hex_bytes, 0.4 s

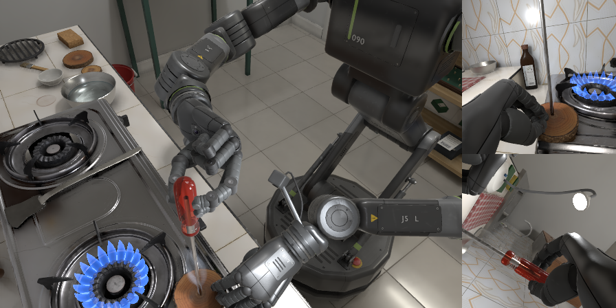R -53 338 256, -36 3 -93, 93 0 -36, 17, tips 14 31 124, 23 63 126, 6 63 125, -10 43 56, -22 41 51. L -20 583 254, -65 76 1, 46 38 81, 0, tips 14 -42 123, 22 -51 126, 4 -50 125, -13 -51 122, -28 -53 109. Base. Camera 683, 0 72 70, 100 1 0

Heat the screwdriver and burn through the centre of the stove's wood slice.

76D7FA800800800800F8D8008008008008008008008008008008008008008008007FD7FD805800800800FFF800800800800800800800800800800800800800800800800800800
